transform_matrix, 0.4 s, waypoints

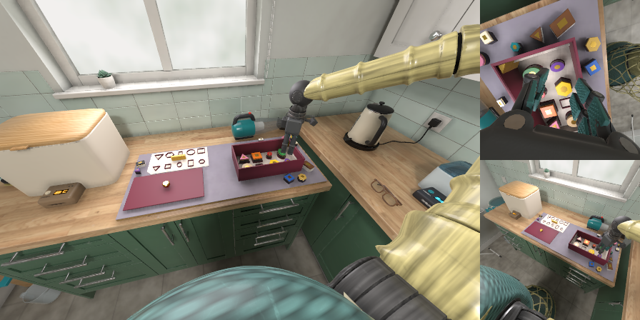R 595 -432 141, 1 1 -100, -75 66 0, 51. Base. Head -20 42. Camera 128 -30 581, 70 -26 -67, -35 -94 0
matrix: -0.658 -0.753 0.006 0.595 -0.753 0.658 0.008 -0.432 -0.010 0.001 -1.000 0.141; gripper: 0.051
base: 0.000 0.000 0.000
head: -0.354 0.736

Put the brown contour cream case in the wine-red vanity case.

matrix: -0.861 -0.509 -0.004 0.533 -0.509 0.861 0.008 -0.537 -0.001 0.008 -1.000 0.127
